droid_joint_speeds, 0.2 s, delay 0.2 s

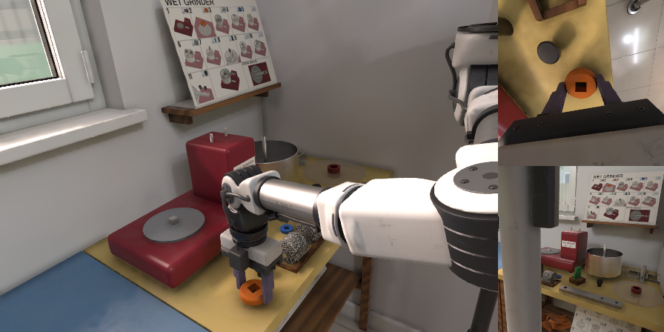R joints -81 86 106 117 102 78 73, 630 157 24, 1 0 -100, -93 37 -1, 56. Torso joints 645. Base. Camera 447 638 498, 31 -87 -38, -95 -30 -8

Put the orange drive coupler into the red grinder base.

[0.48, 0.13, -0.30, -0.41, -0.29, 0.19, -0.26, 0.59, 0.000, 0.000, 0.000, 0.00]
